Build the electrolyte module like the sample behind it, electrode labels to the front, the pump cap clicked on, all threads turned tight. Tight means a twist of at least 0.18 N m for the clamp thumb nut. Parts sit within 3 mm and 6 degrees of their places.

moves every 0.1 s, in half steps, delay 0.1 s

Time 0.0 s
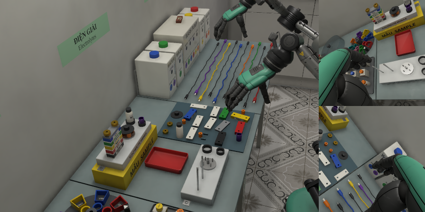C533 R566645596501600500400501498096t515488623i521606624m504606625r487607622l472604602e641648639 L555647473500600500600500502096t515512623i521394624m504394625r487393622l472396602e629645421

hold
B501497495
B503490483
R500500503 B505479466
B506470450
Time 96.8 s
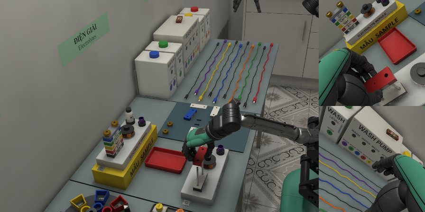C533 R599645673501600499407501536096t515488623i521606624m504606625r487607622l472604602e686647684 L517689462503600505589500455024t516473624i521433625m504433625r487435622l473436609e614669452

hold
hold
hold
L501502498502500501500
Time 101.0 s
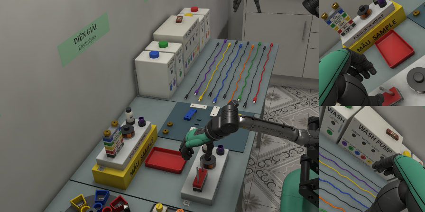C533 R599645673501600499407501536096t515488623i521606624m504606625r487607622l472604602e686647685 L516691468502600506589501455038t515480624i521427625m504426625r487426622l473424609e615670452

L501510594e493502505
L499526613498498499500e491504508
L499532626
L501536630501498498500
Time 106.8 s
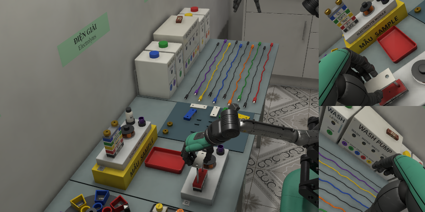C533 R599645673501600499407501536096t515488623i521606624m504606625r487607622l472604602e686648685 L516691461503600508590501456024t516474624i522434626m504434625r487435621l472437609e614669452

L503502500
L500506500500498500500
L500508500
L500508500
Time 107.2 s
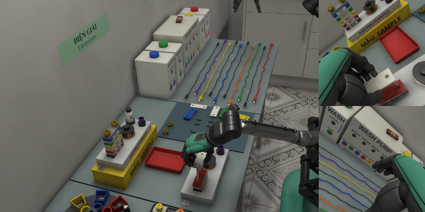C533 R599645673501600499407501536096t515488623i521606624m504606625r487607622l472604602e686648685 L516692461502600509591501458024t516474624i522434626m504434625r487435621l472437609e615669452

L501506498
L500504500
hold
hold
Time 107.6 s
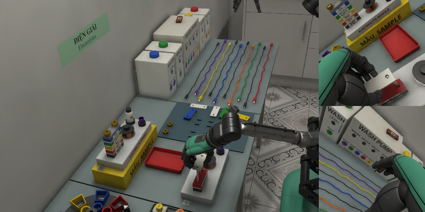C533 R599645673501600499407501536096t515488623i521606624m504606625r487607622l472604602e686648685 L516694460503600509591501458024t516474624i522434626m504434625r487435621l472437609e615669451

hold
L500506500
L503512500
L503522500
L500528500
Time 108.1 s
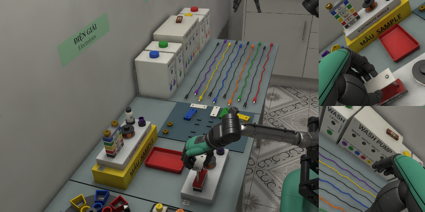C533 R599645673501600499407501536096t515488623i521606624m504606625r487607622l472604602e686648685 L516695460502600509591501458024t516474624i522434626m504434625r487435621l472437609e616670451

L498532499
L500532500
L500530500
L500530500
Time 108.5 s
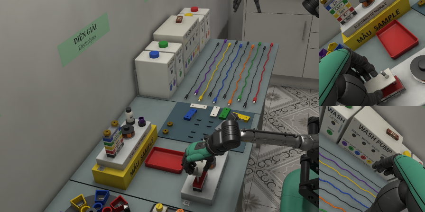C533 R599645673501600499407501536096t515488623i521606624m504606625r487607622l472604602e686648685 L516701460503600509591501458024t516474624i522434626m504434625r487435621l472437609e617670450

L502532501
L502530501
L501524498
L500516497
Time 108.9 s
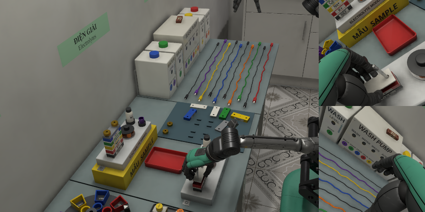C533 R599645673501600499407501536096t515488623i521606624m504606625r487607622l472604602e686648685 L516708461502600509591501458024t516474624i522434626m504434625r487435621l472437609e618671449

L501508498
L500502500
hold
hold
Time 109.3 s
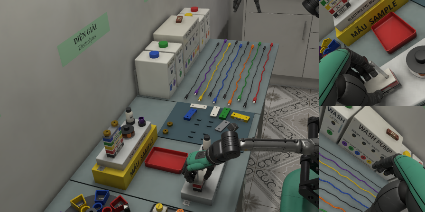C533 R599645673501600499407501536096t515488623i521606624m504606625r487607622l472604602e686648685 L516710460502600509591501458024t516474624i522434626m504434625r487435621l472437609e619671449

L500498500t499489498i499507498m500501500r500501500
Lt500496499i500502499
Lt500501500i500499500m500499500r500499500l500499500
L502494501i500499500m500499500r500499500l500498500
L503480505500502500500t500502500i500498500m500498500r500498500l500497500
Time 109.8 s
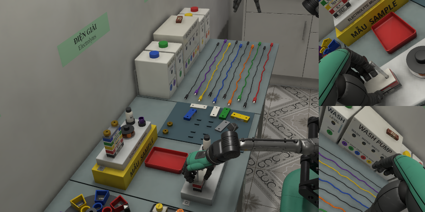C533 R599645673501600499407501536096t515488623i521606624m504606625r487607622l472604602e686648685 L516710460503600509591501458026t516475624i521433626m504434625r487435622l472437609e618671449

L506464511500506500500t500502500i500498500m500497500r500497500l500497500
L515460526500514500500t500505500i500493500m500494500r500493500l500493500
L526464544500524500500t500504500r500493500l500489500
L540472570500536500500i500496500l500491500
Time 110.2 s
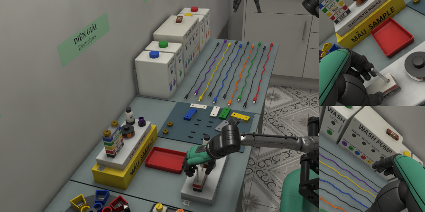C533 R599645673501600499407501536096t515488623i521606624m504606625r487607622l472604602e686648685 L517704463503600509589501454032t516477624i521430626m504430625r487431622l472433609e618670449

L552476593498548499500
L561478609498556499500
L565478615500560500500
L568486617500560500500
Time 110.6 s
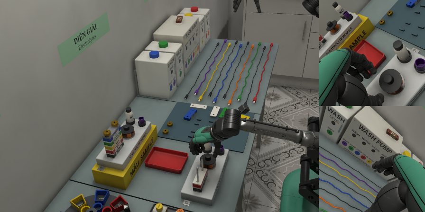C533 R599645673501600499407501536096t515488623i521606624m504606625r487607622l472604602e686647684 L527699481505600506570501429039t515480624i521426626m504427625r487426622l472424609e620669448

L566494619500562500500
L565512617500562500500
L563528616500560500500e473514519
L565540615500558500500
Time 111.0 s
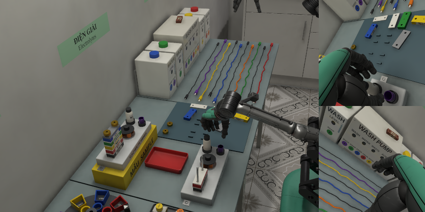C533 R599645673501600499407501536096t515488623i521606624m504606625r487607622l472604602e686647684 L540698505506600503533500406039t515480624i521426626m504427625r487426622l472424609e617671450

L565540615500558500500
L565542615500558500500
L563542613500558500500
L563542610501558498500
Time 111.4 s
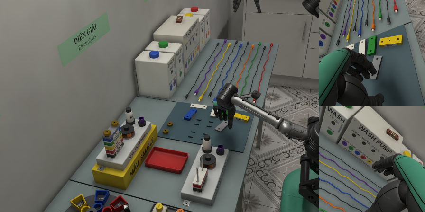C533 R599645673501600499407501536096t515488623i521606624m504606625r487607622l472604602e686648684 L555707531506600499487499401039t515480624i521426626m504427625r487426622l472424609e607678459

L561542609501556498500e451534566
L556536597502550501500
L548528582502542501500
L535522560500530500500
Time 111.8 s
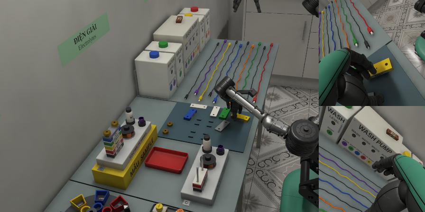C533 R599645673501600499407501536096t515488623i521606624m504606625r487607622l472604602e686647684 L565715551506600497454500411039t515480624i521426626m504427625r487426622l472424609e599683469

L523514541500520500500
L510508519502510501500
L503502505
hold
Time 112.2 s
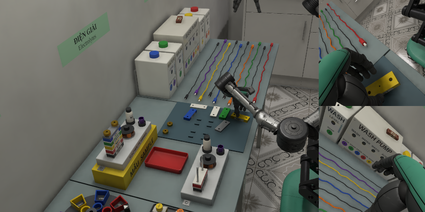C533 R599645673501600499407501536096t515488623i521606624m504606625r487607622l472604602e686647685 L571718560505600496440499420039t515480624i521426626m504427625r487426622l472424609e595687477

hold
L500512500
L500526500
L501530498
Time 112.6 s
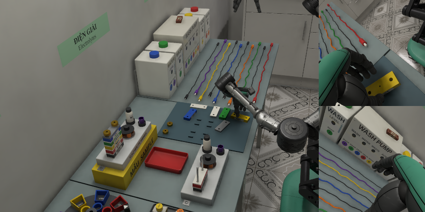C533 R599645673501600499407501536096t515488623i521606624m504606625r487607622l472604602e686647684 L570719560504600497440500420039t515480624i521426626m504427625r487426622l472424609e595687477

L500524500
L500514500
hold
hold
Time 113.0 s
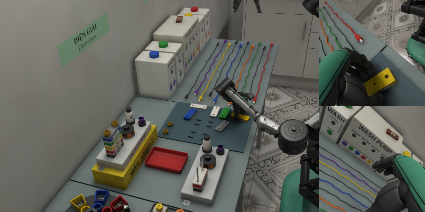C533 R599645673501600499407501536096t515488623i521606624m504606625r487607622l472604602e686647685 L571724560505600496440500420039t515480624i521426626m504427625r487426622l472424609e596689477

hold
Lt500495500i500506499m500504500r500505500l500506500
hold
Lt499495500i500506500m500504500r500505500l500505500
Lt499496500i500504500m500504500r500505500l500504500
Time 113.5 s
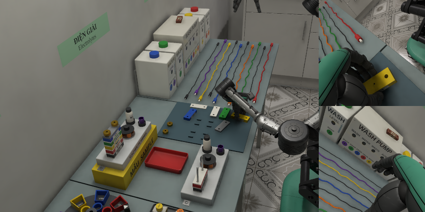C533 R599645673501600499407501536096t515488623i521606624m504606625r487607622l472604602e686647685 L571724560505600496440500420030t516476624i521431625m504430625r487430622l472429609e596689476

Lt500496500i500504500m500504500
Lt500497499i500502499m500499500r500505500l500504500
Lt501488497i499505498m500501499r500503500
Lt502480494i499510497m500503498r501503499
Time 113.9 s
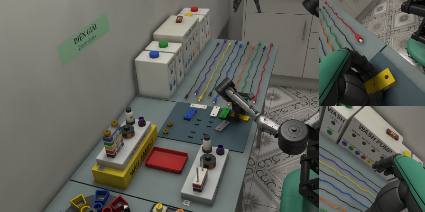C533 R599645673501600499407501536096t515488623i521606624m504606625r487607622l472604602e686647685 L571724560505600496440500420027t515475624i521433625m504432625r487434622l472433609e596689476

L498490496t502478493i499512497m500505499r501504499
L495474490500496500500l500501500
L485460474500488500500t501480494i500513497r500504499
L476458455500478500500t500480494
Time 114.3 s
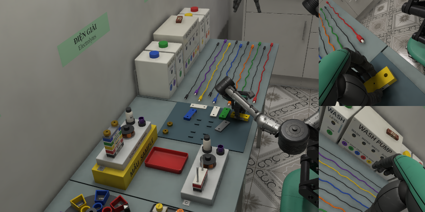C533 R599645673501600499407501536096t515488623i521606624m504606625r487607622l472604602e686647685 L570721559505600497442500419024t516472624i520432625m504433625r488435622l472435609e596688476

L463456433500466500500i500514496e526466446
L450454411500454500500
L442452396500448500500
L440452392500446500500
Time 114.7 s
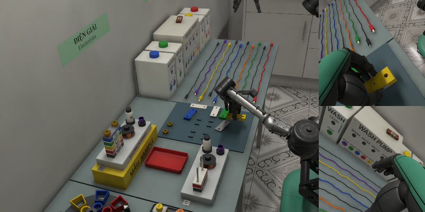C533 R599645673501600499407501536096t515488623i521606624m504606625r487607622l472604602e686647685 L561712543505600498465500406024t516473624i521433625m504433625r487435622l472435609e601682466

L440452392500446500500
L440452392500444500500
L440452392500446500500
L440452392498446499500
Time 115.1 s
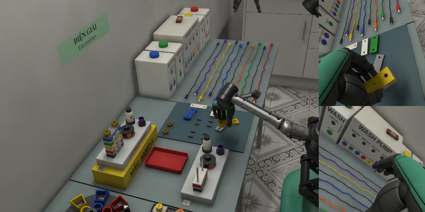C533 R599645673501600499407501536096t515488623i521606624m504606625r487607622l472604602e686647685 L549702521506600501504500400024t516473624i521433625m504433625r487435622l472435609e611675455

L439454391497444500500
L439458391499444502500t499480494r501504499
L437462390499444502500
L437464390499444502500
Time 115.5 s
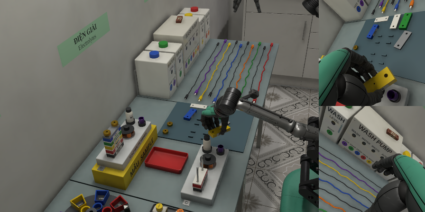C533 R599645673501600499407501536096t515488623i521606624m504606625r487607622l472604602e686647685 L537693498505600502543500410024t516473624i521433625m504433625r487435622l472435609e617670451

L437468390499444502500
L437476390500444500500
L442488396499446502500e485494508
L448502410497454500500e489494509
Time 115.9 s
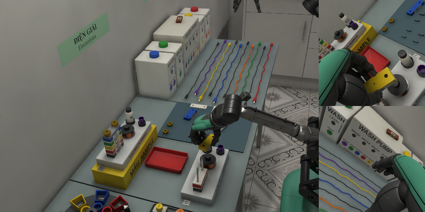C533 R599645673501600499407501536096t515488623i521606624m504606625r487607622l472604602e686647685 L523687472504600505578500437024t515473624i521433625m504433625r488435622l472435609e615669452

L460510430497464500500
L470512452499474502500
L481510473499486502500
hold
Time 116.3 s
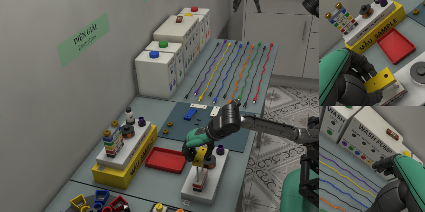C533 R599645673501600499407501536096t515488623i521606624m504606625r487607622l472604602e686647685 L516689461503600505589500454024t515473624i521433625m504433625r488435622l472435609e613669453

hold
L502498501497500500500
hold
hold
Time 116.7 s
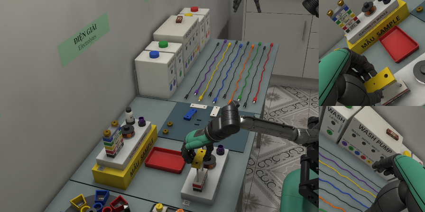C533 R599645673501600499407501536096t515488623i521606624m504606625r487607622l472604602e686647685 L516689461503600504589500454024t515473624i521433625m504433625r488435622l472435609e613669453

L503502500502498501500
L503504500502496504500
L503506500
L502506501t499480494i500512497m500505498r500505498
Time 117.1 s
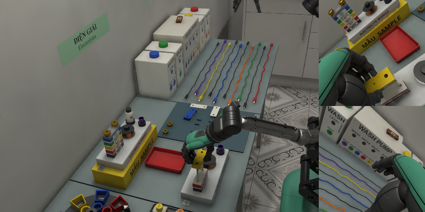C533 R599645673501600499407501536096t515488623i521606624m504606625r487607622l472604602e686647685 L516690461501600505590501456024t515473624i521433625m504433625r488435622l472435609e614669452

L500508500
L500508500
hold
hold
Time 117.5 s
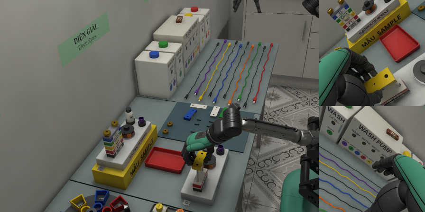C533 R599645673501600499407501536096t515488623i521606624m504606625r487607622l472604602e686647685 L516691461501600505590501456024t515473624i521433625m504434624r487435622l472435609e615669451

hold
L500506500
L500514500
L500522500
L500526500
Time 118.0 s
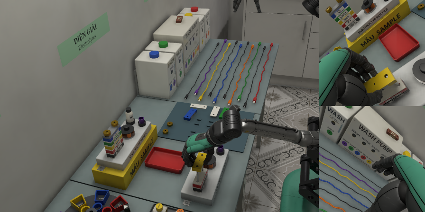C533 R599645673501600499407501536096t515488623i521606624m504606625r487607622l472604602e686647685 L516694461501600505590501456024t515473624i521433625m504434624r487435622l472435609e616669451

L500528500
L501528498
L500528500
L500528500
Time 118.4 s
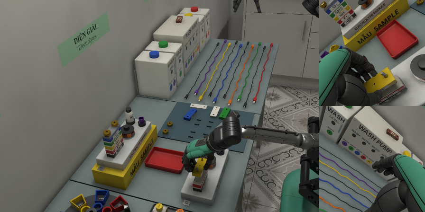C533 R599645673501600499407501536096t515488623i521606624m504606625r487607622l472604602e686647685 L516700460501600505590501456024t515473624i521433625m504434624r487435622l472435609e618670450

L502528501
L503528500
L501522498
L500514500
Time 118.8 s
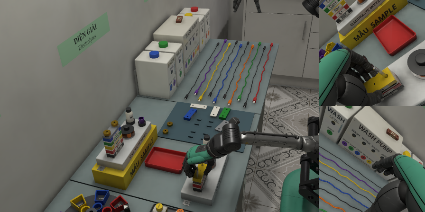C533 R599645673501600499407501536096t515488623i521606624m504606625r487607622l472604602e686647685 L516706461501600505590501456024t515473624i521433625m504434624r487435622l472435609e619670449

L499508502
hold
L500500500
hold
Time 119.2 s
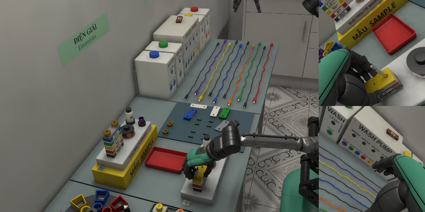C533 R599645673501600499407501536096t515488623i521606624m504606625r487607622l472604602e686647685 L516707461501600505590501456025t515473624i521433625m504434624r487435622l472435609e619670449

Lt499485496i499509498m501503499r500503499
L500498500t499495499i500503500m500501500r500501500
L500496500t500501500i500499500m500499500r500499500l500499500
Lt500501500r500499500l500498500
L501496498t500501500i500498500m500498500r500498500l500497500
L501488498t500502500i500498500m500497500r500497500l500497500
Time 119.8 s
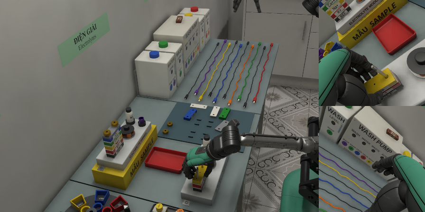C533 R599645673501600499407501536096t515488623i521606624m504606625r487607622l472604602e686647685 L516707461501600505590501456028t515476624i521432626m504432625r487434622l472434609e619670449

L500476500t500505500i500495500m500495500r500494500l500494500
L502464501r500493500l500491500
L502456501t500503500
L501468498
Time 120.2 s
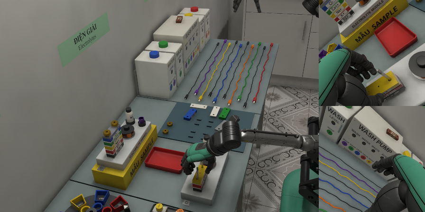C533 R599645673501600499407501536096t515488623i521606624m504606625r487607622l472604602e686647685 L516701461501600505590501456037t515480624i521427626m504427625r487427622l472426609e618670449

Lm500499501
Ll501500500
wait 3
L500500503
hold
